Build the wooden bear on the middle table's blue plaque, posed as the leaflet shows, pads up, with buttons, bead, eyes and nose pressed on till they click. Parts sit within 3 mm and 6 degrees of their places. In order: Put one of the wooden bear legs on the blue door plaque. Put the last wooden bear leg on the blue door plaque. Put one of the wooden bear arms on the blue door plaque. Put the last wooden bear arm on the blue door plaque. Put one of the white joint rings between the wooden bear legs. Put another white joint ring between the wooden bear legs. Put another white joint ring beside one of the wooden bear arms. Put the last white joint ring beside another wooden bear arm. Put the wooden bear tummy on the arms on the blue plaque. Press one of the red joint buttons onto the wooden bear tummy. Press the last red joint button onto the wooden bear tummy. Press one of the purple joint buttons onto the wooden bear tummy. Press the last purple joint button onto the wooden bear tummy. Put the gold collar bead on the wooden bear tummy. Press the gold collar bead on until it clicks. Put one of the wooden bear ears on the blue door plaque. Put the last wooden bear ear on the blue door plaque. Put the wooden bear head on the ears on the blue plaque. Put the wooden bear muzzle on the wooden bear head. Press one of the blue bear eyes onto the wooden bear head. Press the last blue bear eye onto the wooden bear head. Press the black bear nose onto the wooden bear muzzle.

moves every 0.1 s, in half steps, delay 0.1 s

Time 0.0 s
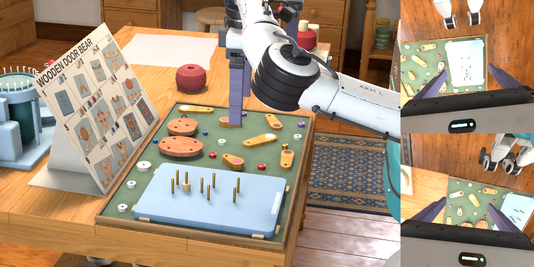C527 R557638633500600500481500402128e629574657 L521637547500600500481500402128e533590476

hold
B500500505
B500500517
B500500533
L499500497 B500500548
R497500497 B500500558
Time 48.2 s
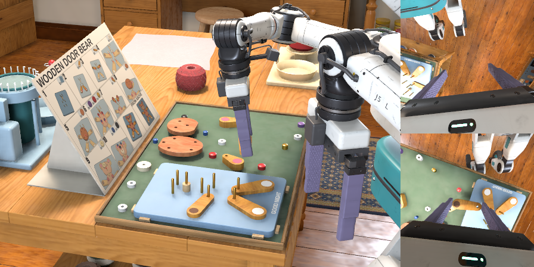C527 R524675577518598499496500400089e550623640 L552645466500600500521500402128e591598405

R427506454500492504500
R441512465501494503500
R464522477499496502500
R483526490
R494518499499498502500
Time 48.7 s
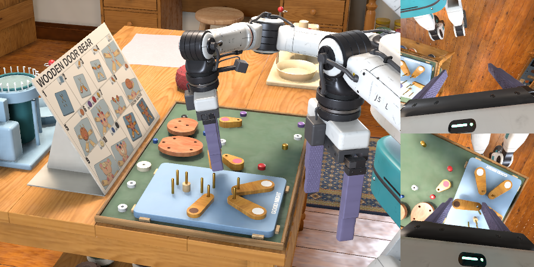C527 R511678568517599500501500400089e541625630 L552645466500600500521500402128e591598405

hold
hold
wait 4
R500504500500502500500
R500508500
R500508500
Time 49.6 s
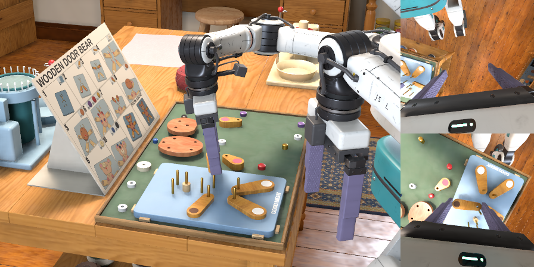C527 R511680568516599500501500400089e541626630 L552645466500600500521500402128e591598405

R500508500
R500510500
R500508500
R500504500
hold
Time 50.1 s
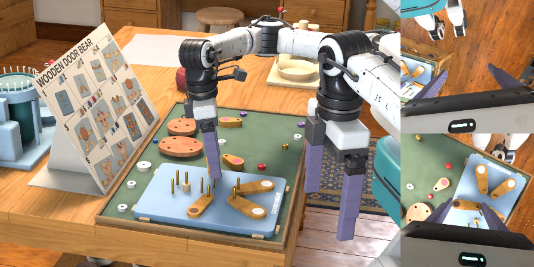C527 R511682568516599500501500400089e542627630 L552645466500600500521500402128e591598405

hold
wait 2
R500510500
R500522500
R500530500
R500534500
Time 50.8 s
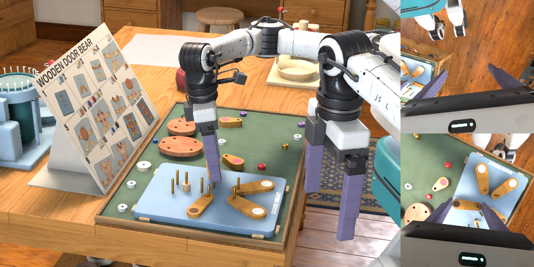C527 R511685568516599500501500400089e542628630 L552645466500600500521500402128e591598405

R500528500
R500516500
hold
hold
R500502500500500500510
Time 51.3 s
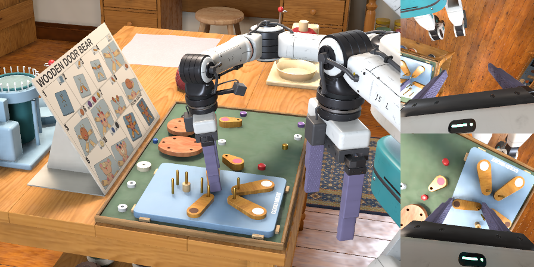C527 R511690568516599500501500400089e542630630 L552645466500600500521500402128e591598405

R500502500500500500507
hold
hold
hold
hold
R500492500
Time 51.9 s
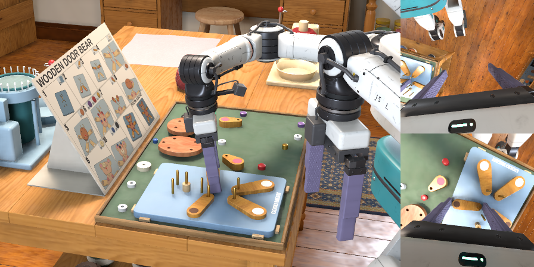C527 R511690568516599500501500400096e542630630 L552645466500600500521500402128e591598405

R500480500
R500462500
R502442501
R501438507e499472502
R502452521501502503500e509472515
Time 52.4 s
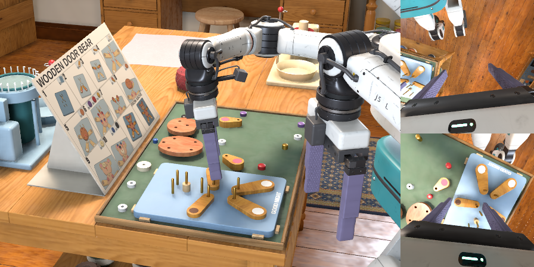C527 R511680569516599500501500400096e542627630 L552645466500600500521500402128e591598405

R504472546501504503500
R508490569500506504500
R510498586499506506460
R511502597499506506460
R510502603501508507460
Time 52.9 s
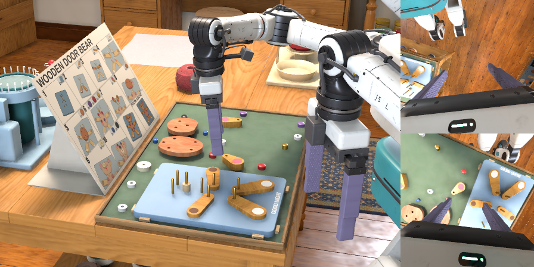C527 R513675589511599499496499400096e555623644 L552645466500600500521500402128e591598405

R510500603501508507500
R511502602501508507500
R512508600503508508460
R510526586503508508476
R507550562502506505500
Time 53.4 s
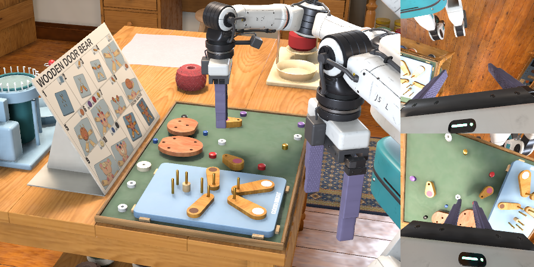C527 R516678616503600499488499401032e576623657 L552645466500600500521500402128e591598405

R503558537501504503500
R500544515501502503500
R498526504
R500510500
hold
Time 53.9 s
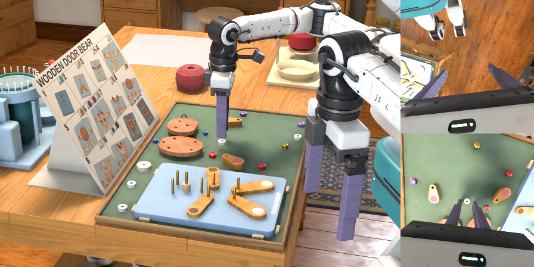C527 R516688621501600500486500401032e580623659 L552645466500600500521500402128e591598405

hold
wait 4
R500508500
R499516502
R499522502
R499524502
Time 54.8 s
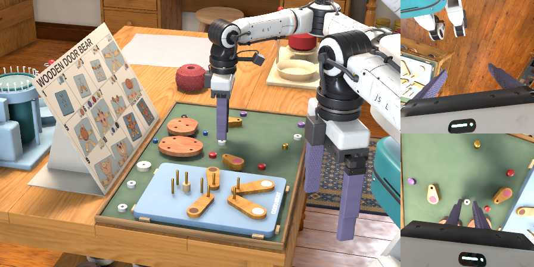C527 R516690621501600500486500401032e581624659 L552645466500600500521500402128e591598405

R498522499
R500516500
R500508500
hold
hold
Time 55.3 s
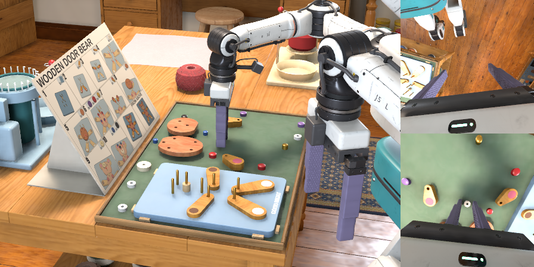C527 R516694621501600500486500401032e580624659 L552645466500600500521500402128e591598405

R500500500500500500468
hold
hold
hold
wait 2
R500488500
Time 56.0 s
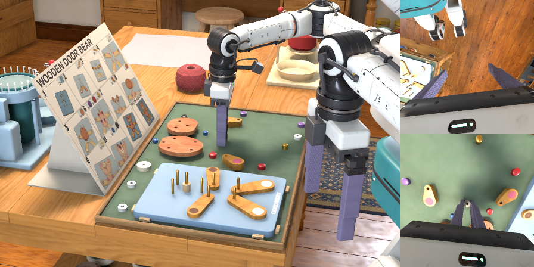C527 R516695621501600500486500401018e580624659 L552645466500600500521500402128e591598405

R500470500
R500444496500502500500
R502426486
R503428460500502500500
R505444430500504500500e456496485
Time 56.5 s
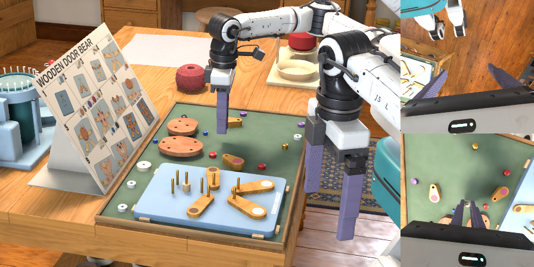C527 R516681618500600499485500401018e578623658 L552645466500600500521500402128e591598405

R504470409e444496479
R504490399501502498500e436500471
R507500396499504497500e434504466
R507500396498504499500e433502459
R506500395497504501500e434500453
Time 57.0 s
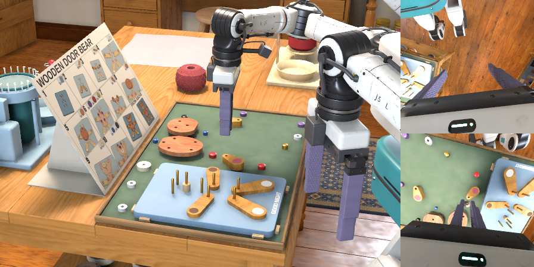C527 R518675592501600500481500402018e561623649 L552645466500600500521500402128e591598405

R506500395499504502500
R506500395500504500500
R507500398498504499500
R507500398497504501500
R505502401497504501500
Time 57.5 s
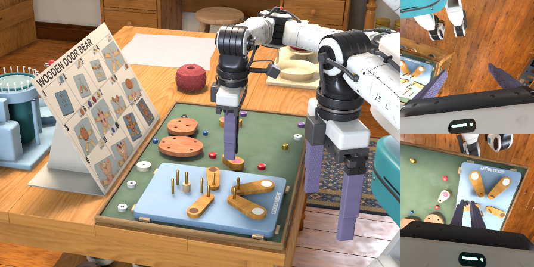C527 R519675566501600501478501402018e545623634 L552645466500600500521500402128e591598405

R505506417
R505512434
R502520461e485500471
R501524483500502500500
R500514496
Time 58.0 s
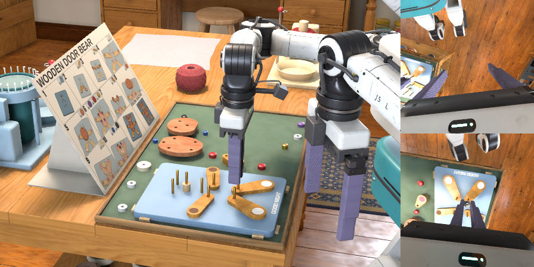C527 R520679546501600500476500403018e535624618 L552645466500600500521500402128e591599405

hold
hold
hold
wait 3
R500504500
R499508502
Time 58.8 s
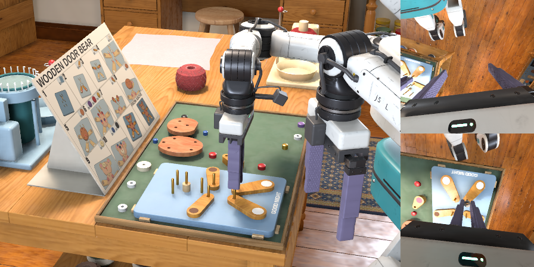C527 R520680545501600500475500403018e535625618 L552645466500600500521500402128e591599405

R499508502
R500508500
R500508500
R500508500
hold
